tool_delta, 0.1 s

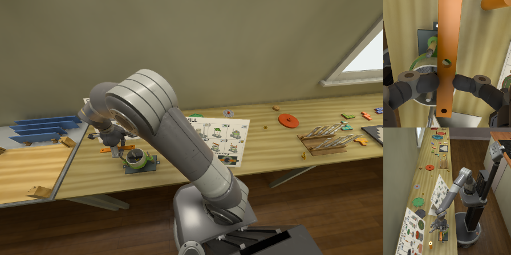R -391 642 359, -3 100 0, -13 0 99, 16, tips 0 -22 157, 30 102 174, 0 17 160, -30 95 176. Base. Head -16 52. Camera 825, 0 78 62, 100 0 0

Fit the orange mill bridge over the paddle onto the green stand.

R494498500500500500485t500516492i500506496m500473483r500499501 B500500500 E500500
